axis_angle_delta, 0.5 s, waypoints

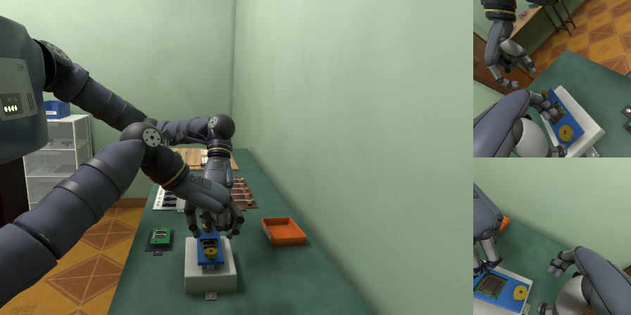R 514 -84 153, 9 17 -98, 100 -2 9, 47, tips 15 16 125, 24 78 125, 6 78 125, -10 40 66, -22 39 60. L 503 70 123, 0 0 -100, 9 100 0, 48, tips 15 -16 124, 24 -78 125, 6 -79 125, -10 -40 66, -22 -39 60. Base. Camera 519 -660 446, 6 97 -24, 100 -5 4

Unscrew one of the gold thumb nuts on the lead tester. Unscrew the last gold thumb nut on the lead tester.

right position: -0.3 3.4 -3.0; rotation: -0.86 0.39 0.31 11.6; gripper: 4.7; thumb: 0.0 0.0 0.0; index: 0.0 0.0 0.0; middle: 0.0 0.0 0.0; ring: 0.0 0.0 -0.1; little: 0.1 -0.1 0.0
left position: 0.0 0.0 0.0; gripper: 4.8; thumb: 0.0 0.0 0.0; index: 0.0 0.0 0.0; middle: 0.0 0.0 0.0; little: 0.1 0.0 -0.1
base: 0.0 0.0 0.0
